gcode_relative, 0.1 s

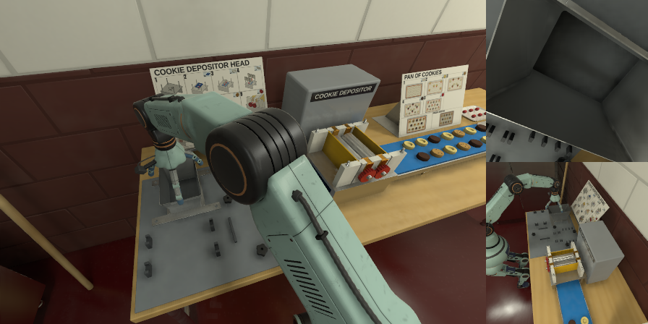R 545 262 916, 0 -1 -100, 100 1 0, 142, tips 0 -95 139, 82 47 139, -82 48 139. Base. Camera 56 186 1437, 68 -21 -70, -29 -96 0

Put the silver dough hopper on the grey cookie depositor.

G91 G1 X-0.2 Y-0.3 Z-9.0
